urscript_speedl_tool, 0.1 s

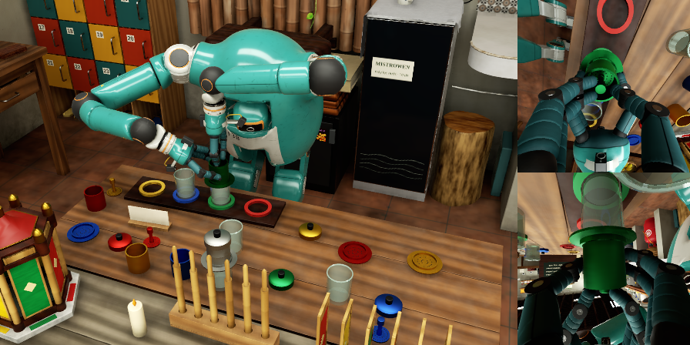R -135 837 1316, 84 54 -5, 5 0 100, 48, tips 0 -32 145, 12 33 146, -12 32 146. L -132 794 1312, -1 100 0, -11 0 -99, 17, tips 0 17 145, 12 -17 147, -12 -16 147. Base. Camera 1723, -1 54 84, 100 2 0

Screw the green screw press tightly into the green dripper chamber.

speedl(in_tool([0.000, 0.000, 0.000, 0.00, 0.00, 0.00]), a=5) # right
rq_move(188) # right
set_thumb([0.000, 0.000, 0.000]) # right
set_index([0.000, 0.000, 0.000]) # right
set_middle([0.000, 0.000, 0.000]) # right
speedl(in_tool([-0.007, -0.006, 0.020, 0.00, 0.00, 0.00]), a=5) # left
rq_move(240) # left
set_thumb([0.000, -0.011, 0.001]) # left
set_index([0.000, 0.000, 0.000]) # left
set_middle([0.000, 0.000, 0.000]) # left
set_base([0.000, 0.000, 0.00])
